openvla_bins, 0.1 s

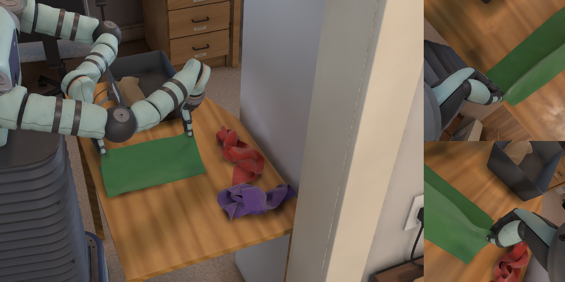R -68 -23 1599, 9 98 16, -25 -13 96, 0, tips 13 34 104, 17 45 104, 4 42 105. L -311 33 1529, 40 90 -19, 25 -31 -92, 0, tips 12 -34 105, 18 -39 105, 6 -39 105. Base. Camera 1877, 0 -78 -63

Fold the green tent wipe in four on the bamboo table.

127 130 134 123 129 127 1 128 128 128 128 128 128 128 128 128 127 130 134 128 128 128 0 128 128 128 128 128 128 128 128 128 128 128 128
